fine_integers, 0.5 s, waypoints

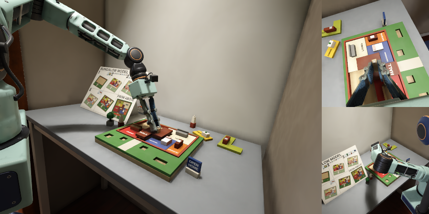R 471 58 69, 12 -45 -88, -96 -26 0, 15. Base. Camera 109 -352 283, 66 71 -24, 74 -66 10
47070,5772,6910,22205,-16953,5509,1505,0,0,0

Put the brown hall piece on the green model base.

47108,5775,5712,22201,-16956,5549,23,-23,-1,0
